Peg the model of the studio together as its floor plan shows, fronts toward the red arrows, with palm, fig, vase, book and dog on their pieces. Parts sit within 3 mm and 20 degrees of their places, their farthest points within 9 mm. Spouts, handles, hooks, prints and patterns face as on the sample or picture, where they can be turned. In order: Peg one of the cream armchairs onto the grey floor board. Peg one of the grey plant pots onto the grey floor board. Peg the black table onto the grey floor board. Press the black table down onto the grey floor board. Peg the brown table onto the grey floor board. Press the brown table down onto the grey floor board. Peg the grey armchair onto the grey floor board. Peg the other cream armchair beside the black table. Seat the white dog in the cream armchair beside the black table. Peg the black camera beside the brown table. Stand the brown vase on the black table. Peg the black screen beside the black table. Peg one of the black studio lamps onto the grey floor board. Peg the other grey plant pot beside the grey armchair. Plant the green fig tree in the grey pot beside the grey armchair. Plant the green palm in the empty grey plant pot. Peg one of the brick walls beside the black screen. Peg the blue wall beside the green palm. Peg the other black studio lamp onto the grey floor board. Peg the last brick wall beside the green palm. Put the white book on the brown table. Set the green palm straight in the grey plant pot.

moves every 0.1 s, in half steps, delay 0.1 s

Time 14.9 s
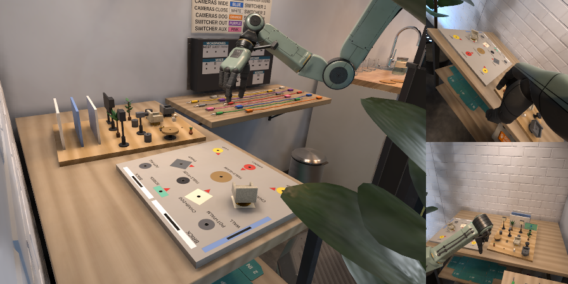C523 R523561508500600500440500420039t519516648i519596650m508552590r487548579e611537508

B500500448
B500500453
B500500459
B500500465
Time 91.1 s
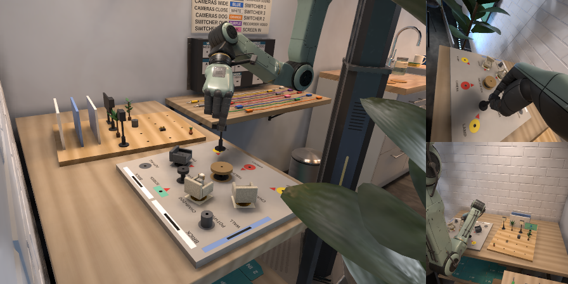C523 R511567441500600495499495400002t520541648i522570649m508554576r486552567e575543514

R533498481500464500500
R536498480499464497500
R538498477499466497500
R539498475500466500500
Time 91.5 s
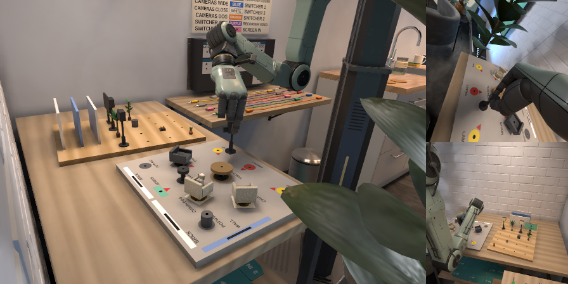C523 R519566436501600495525495403002t520541648i522570649m508554576r486552567e572542511

R541498476500466500500
R544500475501466498500
R543502477499470497500
R528514485498482499500
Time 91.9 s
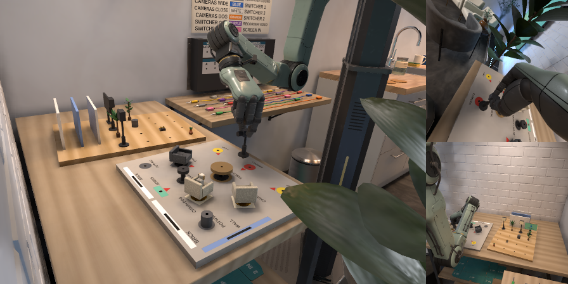C523 R529566431502600496549496413002t520541648i522570649m508554576r486552567e570542508

R511522493500492500500
R503518499
R500508500
hold
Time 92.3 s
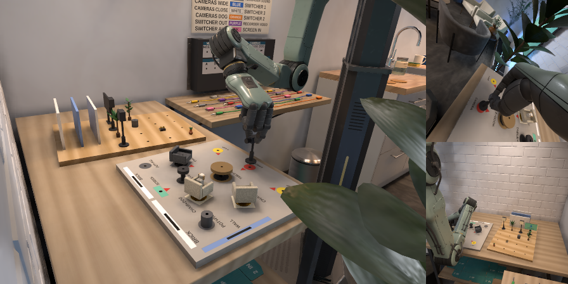C523 R531570429502600496555496416002t520541648i522570649m508554576r486552567e570542508

hold
R500500500498502499500
R497504501498504499500
R496510502498506499500
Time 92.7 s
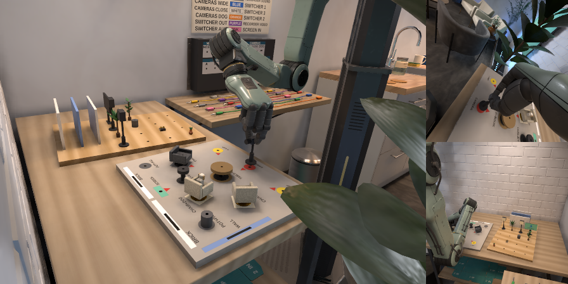C523 R531570429503600495553495416002t520541648i522570649m508554576r486552567e571542508

R498512503
R500512500498502499500
R501512498
R500512500
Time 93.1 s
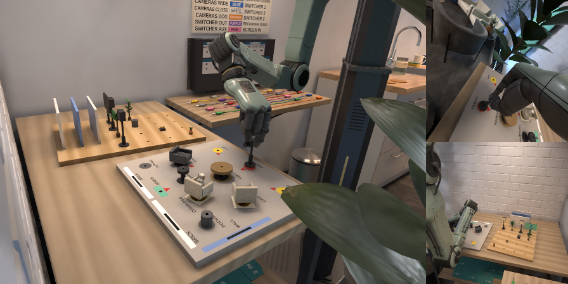C523 R531573429504600494551493415002t520541648i522570649m508554576r486552567e572542509

R500512500
R500510500
R500508500
R500508500
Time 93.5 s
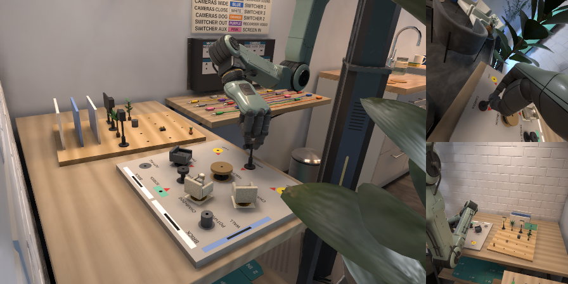C523 R531574429503600494552493415002t520541648i522570649m508554576r486552567e572542509

Rt502512497
R500510500
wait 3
R500506500t501506498i501493498
R500504500t500500499i500499500
R500502500t500499500i500501500
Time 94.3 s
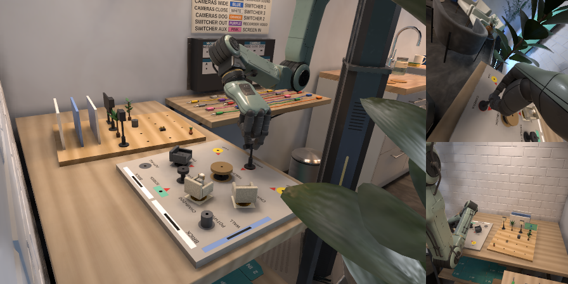C523 R531574429503600494552493415003t520540648i521571649m508554576r486552567e572542509

R500498500
Rt500499500i500501499
R500494500t500501500
R500476500t500497500i499503500
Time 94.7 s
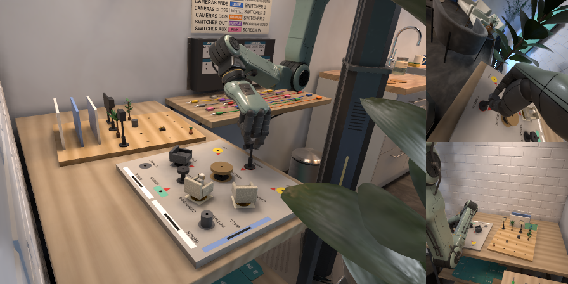C523 R531574430504600494552493415006t520539648i521573649m508554576r486552567e572542509

R499458502m500500502r500499502
R491450511500504500500t500494501i499507501m500499505r500498504
R482450522500508500500t500491500i499509500r500497507
R468470541500514500500t500492500i499509500m500499508r500497508
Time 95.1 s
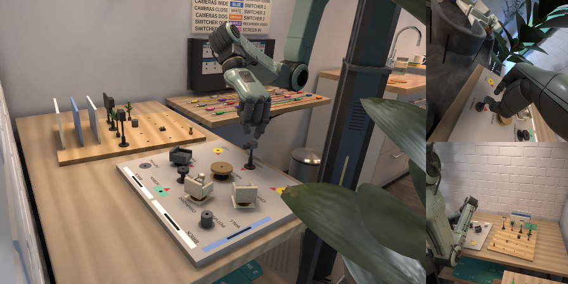C523 R529564432503600494549493413014t519533649i520579650m508553580r487550571e570542508

R454494556503520499500t500494500m500500505r500499507
R443512569503526499500m500501505r500500505
R439518575502530501500m500500503r500500503
R438520577502532501500m500500503r500500502
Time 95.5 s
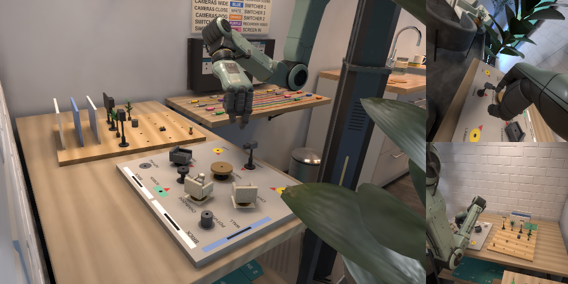C523 R517564446502600494532493405023t519527648i520585650m508553586r487549578e572542513

R439522573502534501500
R439522573502534501500m500500502
R440520574502534501500m500500502
R439520573502534501500
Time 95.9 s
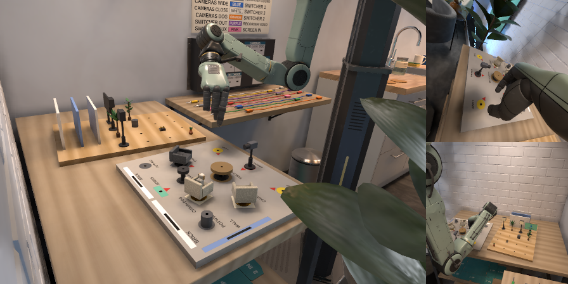C523 R504569462501600493507493400023t519527649i520585650m508553588r487549579e574543516

R438522574503534502500
R437522576503532502500
R439520573502528501500
R447518563502522501500
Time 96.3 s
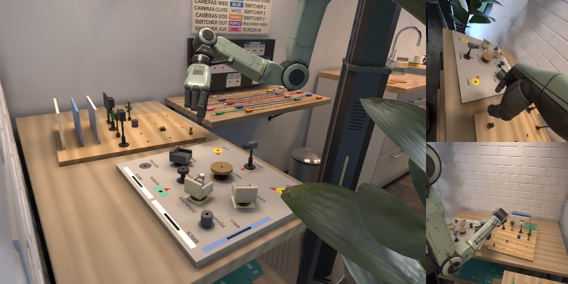C523 R490573478500600493483493402023t519527649i520585650m508553589r487549579e572542518

R460518550503516502500
R476522527
R489526510502502501500
R499520502
